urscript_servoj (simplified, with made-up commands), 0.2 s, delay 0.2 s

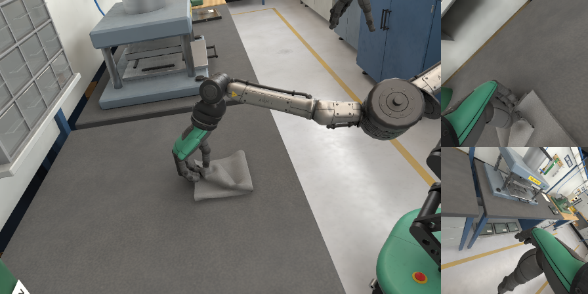R joints 104 19 -79 113 -116 101 -91, 428 48 379, 0 0 -100, 100 0 0, 96, tips 15 -12 123, 21 106 124, 4 106 125, -13 107 122, -28 104 102. L joints 48 56 -12 57 39 -78 24, 529 637 205, -13 -12 -98, -69 -70 18, 7, tips 15 -36 124, 21 -58 125, 4 -58 125, -12 -58 121, -28 -59 110. Torso joints 255. Camera 14 1053 706, 60 -57 -56, -75 -65 -14
right: servoj([1.8126, 0.3402, -1.3827, 1.9749, -2.0208, 1.7554, -1.5952])
right: rq_move(0)
right: set_thumb([0.015, -0.012, 0.123])
right: set_index([0.021, 0.106, 0.124])
right: set_middle([0.004, 0.106, 0.125])
right: set_ring([-0.013, 0.107, 0.122])
right: set_little([-0.028, 0.104, 0.102])
left: servoj([0.8454, 0.9751, -0.2148, 0.9882, 0.6727, -1.3548, 0.4124])
left: rq_move(237)
left: set_thumb([0.015, -0.036, 0.124])
left: set_index([0.021, -0.058, 0.125])
left: set_middle([0.004, -0.058, 0.125])
left: set_ring([-0.012, -0.058, 0.121])
left: set_little([-0.028, -0.059, 0.110])
set_torso([0.255])

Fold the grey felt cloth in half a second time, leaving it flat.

left: rq_move(223)
left: set_thumb([0.015, -0.033, 0.124])
left: set_index([0.021, -0.061, 0.125])
left: set_middle([0.004, -0.060, 0.125])
left: set_ring([-0.012, -0.061, 0.121])
left: set_little([-0.028, -0.063, 0.110])
